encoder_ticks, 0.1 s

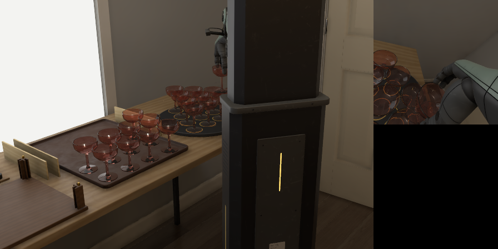R joints 12 20 85 4 -68 -7, 711 -102 1010, 1 0 -100, 99 -10 1, 90, tips 20 2 149, 31 111 150, 9 111 150, -13 48 79. Torso joints 839. Camera -1223 453 1509, 92 -19 -35, -21 -98 -3
2185,2279,3013,2094,1274,1974,90,20,2,149,31,111,150,9,111,150,-13,48,79,839

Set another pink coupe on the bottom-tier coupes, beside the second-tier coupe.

2186,2288,3031,2096,1241,1976,90,20,2,149,31,111,150,8,111,150,-13,48,79,839
